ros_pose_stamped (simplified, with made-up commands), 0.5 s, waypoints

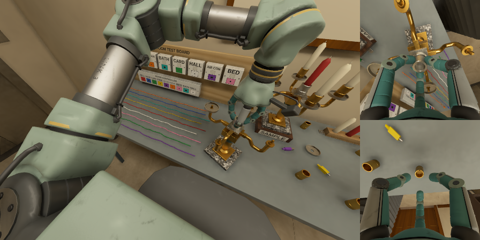R 409 -460 93, 1 0 -100, -59 -81 0, 45, tips 0 -31 146, 26 15 147, -27 15 147. L 416 -24 212, 0 0 -100, -99 10 0, 23, tips 0 19 145, 17 -10 145, -17 -10 146. Base. Camera 96 32 499, 61 30 -73, 44 -90 0
right_pose: {position: {x: 0.4094, y: -0.4598, z: 0.0926}, orientation: {x: -0.952, y: 0.307, z: -0.005, w: 0.000}}
right_gripper: {position: 0.0454}
right_thumb: {thumb_x: 0.0000, thumb_y: -0.0308, thumb_z: 0.1462}
right_index: {index_x: 0.0264, index_y: 0.0153, index_z: 0.1469}
right_middle: {middle_x: -0.0267, middle_y: 0.0155, middle_z: 0.1467}
left_pose: {position: {x: 0.4158, y: -0.0236, z: 0.2125}, orientation: {x: -0.670, y: 0.742, z: -0.001, w: 0.001}}
left_gripper: {position: 0.0226}
left_thumb: {thumb_x: 0.0000, thumb_y: 0.0190, thumb_z: 0.1454}
left_index: {index_x: 0.0169, index_y: -0.0096, index_z: 0.1452}
left_middle: {middle_x: -0.0168, middle_y: -0.0097, middle_z: 0.1459}
base: {forward: 0.0000, left: 0.0000, turn_left: 0.000}

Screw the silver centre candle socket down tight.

right_pose: {position: {x: 0.4091, y: -0.4596, z: 0.0925}, orientation: {x: -0.951, y: 0.308, z: -0.004, w: -0.002}}
right_gripper: {position: 0.0457}
right_thumb: {thumb_x: 0.0000, thumb_y: -0.0314, thumb_z: 0.1462}
right_index: {index_x: 0.0267, index_y: 0.0154, index_z: 0.1470}
right_middle: {middle_x: -0.0267, middle_y: 0.0157, middle_z: 0.1467}
left_pose: {position: {x: 0.4160, y: -0.0228, z: 0.2107}, orientation: {x: -0.662, y: 0.750, z: 0.000, w: 0.001}}
left_gripper: {position: 0.0218}
left_thumb: {thumb_x: 0.0000, thumb_y: 0.0202, thumb_z: 0.1454}
left_index: {index_x: 0.0180, index_y: -0.0098, index_z: 0.1453}
left_middle: {middle_x: -0.0180, middle_y: -0.0108, middle_z: 0.1461}
base: {forward: 0.0000, left: 0.0005, turn_left: 0.000}
